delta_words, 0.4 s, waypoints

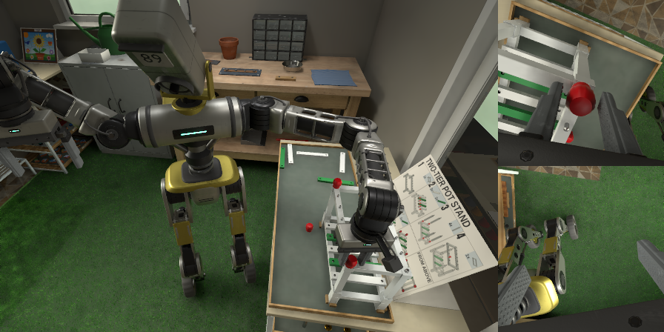R -445 370 432, 0 100 0, -97 0 -22, 110. L 248 595 329, 0 100 0, -100 0 -1, 38. Base. Camera 844, -1 66 76, 100 1 0

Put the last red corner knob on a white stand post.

L left 11 up 35 away 20 ccw 13 open 6 B500500500
